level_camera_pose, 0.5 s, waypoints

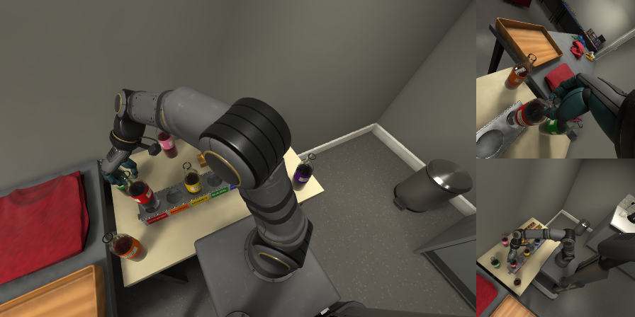R -299 487 266, 0 100 0, -82 0 -58, 18, tips 13 23 105, 18 53 105, 3 53 106. Base. Camera 733, 0 83 56, 100 0 0
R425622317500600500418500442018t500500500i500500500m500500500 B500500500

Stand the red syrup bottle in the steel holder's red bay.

R425622317500600500418500442003t500517495i499493498m500491496
